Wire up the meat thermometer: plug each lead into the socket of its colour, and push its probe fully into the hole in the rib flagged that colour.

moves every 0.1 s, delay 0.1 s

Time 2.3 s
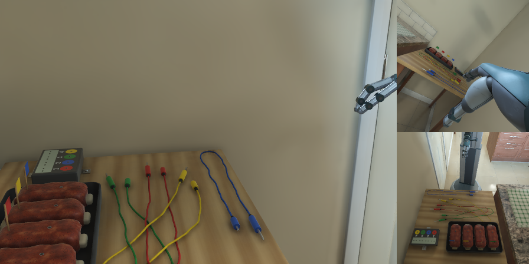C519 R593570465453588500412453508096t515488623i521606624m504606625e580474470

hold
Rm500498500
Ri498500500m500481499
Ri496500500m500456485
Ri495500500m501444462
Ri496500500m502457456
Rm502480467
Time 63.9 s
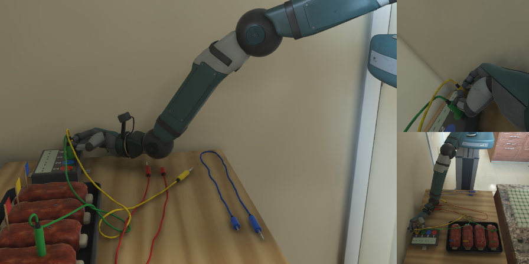C519 R416601514407517467466501594000t521536606i519556608m506545563e529529487

R500506499499500500500t500523485i505479483
R500501499499500502500t499519488i504482487m500500499
R500497499t499516491i503485490
R500494499t498512494i502488493m500501498
R500491499t499507496i502492495
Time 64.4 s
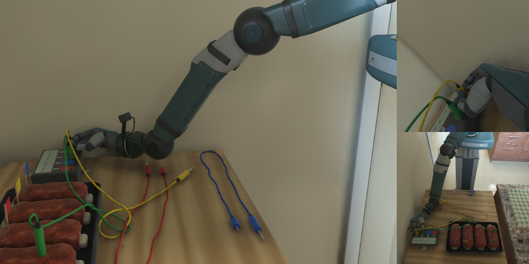C519 R416601514407516467466501594000t520536606i518556609m506545562e529528487

R499488500500500501500t499506497i500494496m500501500
R499487501t500505497i496496497m500499501
R500488500t502505498
R502495500t502504498i500496498m500499501
Rt501502499i500498499m500499502
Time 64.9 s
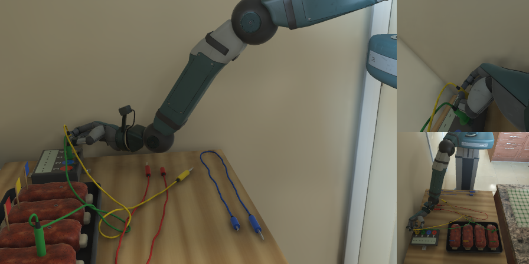C519 R417596514407515467467501594001t518534606i518557608m506545562e528522488

Rm500499504
Rm500499504
Rm500500503
hold
Rt501506498i501495497m500500502
R499500499501500502500t502510496i502491495m500500501
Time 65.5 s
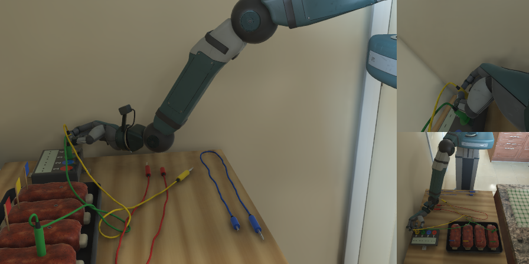C519 R417596514407515467467501594002t518534606i518557609m506544566e528522488

R499500499501500504500t502513493i502488493m500500499
R499500500501500506500m500500497
R499499500502500507500
R499499500502500506500m500501497
R500500500501500504500
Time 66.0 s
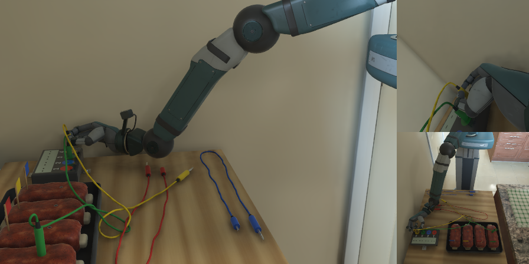C519 R416595514406509467466496594000t519535606i518557608m506544565e529527487

R500500500
hold
hold
hold
R499501501497500501500
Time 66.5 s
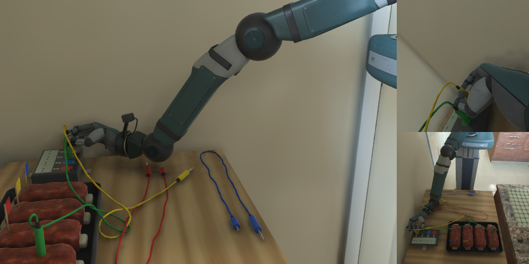C519 R416595514406506467467494594001t519535606i519557608m506545563e530530487

R498503501495500501500
R499505501496500501500
R500504500499500500500t503513493
R501504500501500498500
R502504500501500497500
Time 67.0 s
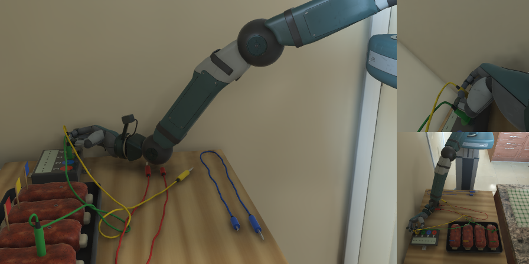C519 R415597514406504467467498594000t519535606i519557608m506545563e531533486

R502503500501500497500t502514492i503487492
Rt502515491i503486491
Rt502517490i504484490
Rt502520488i504482488
Rt503523484i505479484
R501502500500500499500t503525482i506477482
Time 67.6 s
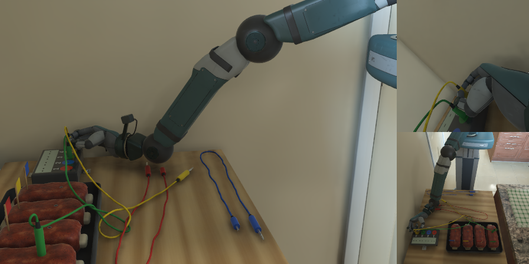C519 R416598514406507467467498594000t520536606i518557608m506545563e530531487

R501502500500500498500
R501503501500500498500
R501504501501500497500
R502505500501500495500
R503506500501500494500
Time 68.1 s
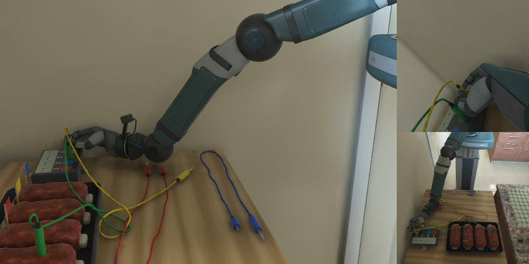C519 R416599514406510467466498594000t520537606i518557608m506545563e530531487

R503508500502500493500
R502510500502500493500
R501511500501500494500
R502511500
R502512500499500498500t500523484
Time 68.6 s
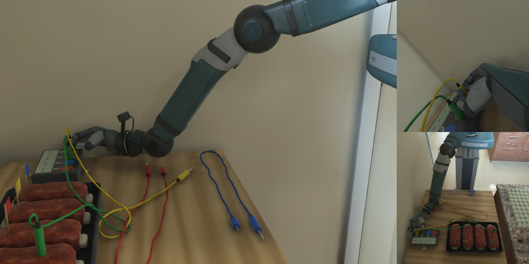C519 R416601514408520467466498594000t523537605i518557608m506545563e529527487

R501513500
Rt498523484i506476481
hold
hold
R501506500
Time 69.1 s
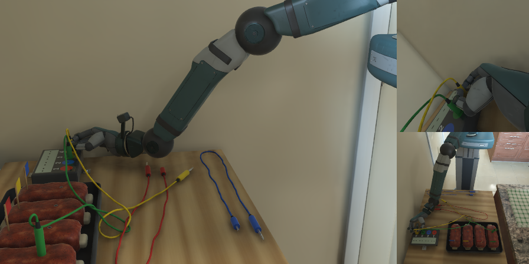C519 R416601514408520467466498594000t524537605i518557608m506545563e529528487

R500502500499500499500t498518489i504481487
R500501499t499507497i501493497
R501501499t501499500i500501500
Rt501497500i500503500
R500501499t501496500i500503499
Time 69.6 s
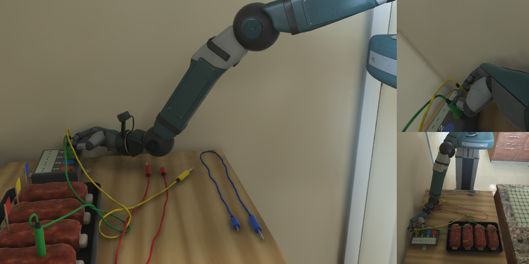C519 R417601514408521467466499594001t523535606i518558609m506545563e528526487

R501498499
R502494499499500501500
R502490500499500502500t500501499
R501489500499500502500
R500489500499500502500
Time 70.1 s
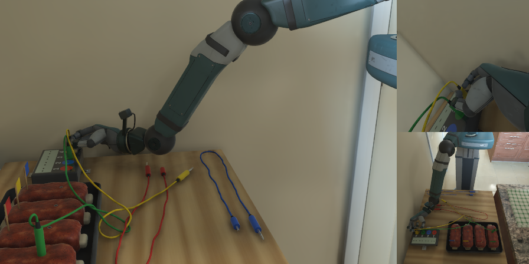C519 R417599514408519467466499594005t524533605i518561608m506545563e528523488

R499491500499500502500t498500501i500501500m500499504
R499495500t496499501m500500506
Rt495499501m500500506
Rm500500506
Rm500499505
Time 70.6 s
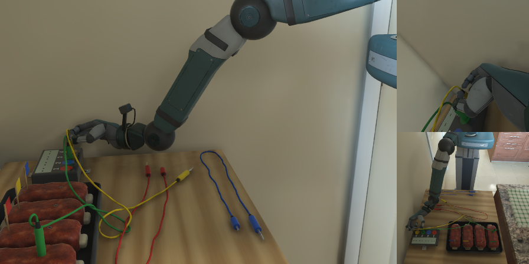C519 R417595513407517467466500594005t520533606i518562608m506545569e527520488

Rt499500501m500499504
R501500500m500500502
Rt499505500i500495500m500500502
Rm500500501
Ri500495500
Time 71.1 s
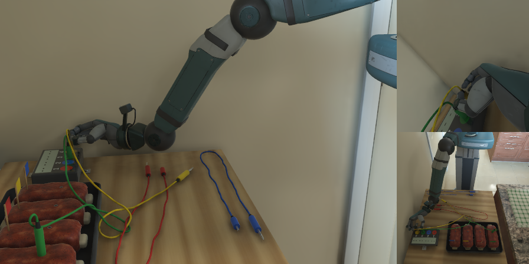C519 R417595513407517467466500594002t518535607i518560608m506544574e527519488

Ri501494500
hold
Ri500499499
Rt500501498i501495497
Rt502511492i503486490m500500497
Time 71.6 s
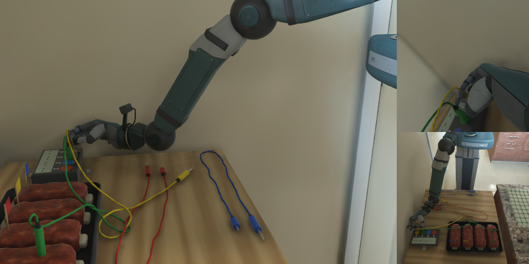C519 R417595514407517467466500594000t518537606i519555608m506543574e527519488

Rt503520486i505479484
Rt503523483i505477481m500500497
Rt504524483m500500497
R500503499500500499500i506476481m500500497
R500507499m500500497
